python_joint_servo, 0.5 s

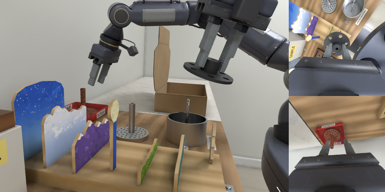R joints 10 53 40 62 -64 67 38, 681 -172 143, 37 -4 -93, 9 100 -1, 46. L joints -80 -2 -38 119 -24 60 165, 326 70 231, 28 -13 -95, -88 -43 -20, 30. Torso joints 450. Base. Camera 338 478 246, 26 -94 -21, -96 -27 4
right.servo_j([0.169, 0.920, 0.702, 1.075, -1.110, 1.177, 0.658])
right.gripper.move(0.046)
left.servo_j([-1.399, -0.027, -0.664, 2.072, -0.414, 1.052, 2.885])
left.gripper.move(0.030)
torso.move(0.450)
base.move(0.000, 0.000, 0.000)

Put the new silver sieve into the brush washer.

right.servo_j([0.226, 0.745, 0.798, 1.522, -1.084, 1.079, 0.723])
left.servo_j([-1.399, -0.027, -0.663, 2.069, -0.414, 1.055, 2.885])
left.gripper.move(0.000)
